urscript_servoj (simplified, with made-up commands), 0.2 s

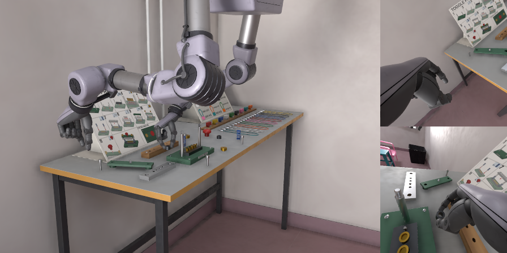R joints 6 7 72 49 -74 -59, 392 -196 49, -27 20 -94, 60 80 0, 9, tips 15 29 124, 22 61 125, 5 44 66, -12 42 59, -27 39 53. L joints -23 22 119 31 -57 -4, 354 300 181, -4 -14 -99, -97 26 0, 15, tips 15 -25 124, 22 -67 126, 5 -44 74, -11 -40 66, -27 -38 59. Torso joints 674. Base. Camera -474 1121 496, 49 -84 -23, -87 -50 0
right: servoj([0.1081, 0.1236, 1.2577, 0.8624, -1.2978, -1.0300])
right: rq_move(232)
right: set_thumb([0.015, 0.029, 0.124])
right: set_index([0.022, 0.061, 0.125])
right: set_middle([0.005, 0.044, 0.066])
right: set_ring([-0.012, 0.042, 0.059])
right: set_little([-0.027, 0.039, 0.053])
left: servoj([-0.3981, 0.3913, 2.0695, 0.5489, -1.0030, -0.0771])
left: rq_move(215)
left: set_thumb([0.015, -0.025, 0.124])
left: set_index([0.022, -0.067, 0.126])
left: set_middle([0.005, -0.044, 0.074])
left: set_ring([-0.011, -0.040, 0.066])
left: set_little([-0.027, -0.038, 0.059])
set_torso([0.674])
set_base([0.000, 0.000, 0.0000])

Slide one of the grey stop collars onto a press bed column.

right: servoj([-0.0071, 0.1340, 1.4736, 0.8408, -1.2495, -0.8122])
right: rq_move(255)
right: set_thumb([0.016, 0.034, 0.123])
right: set_index([0.021, 0.055, 0.123])
right: set_middle([0.005, 0.044, 0.068])
left: servoj([-0.3976, 0.3899, 2.0691, 0.5472, -1.0027, -0.0777])
left: set_thumb([0.015, -0.026, 0.124])
left: set_index([0.023, -0.067, 0.126])
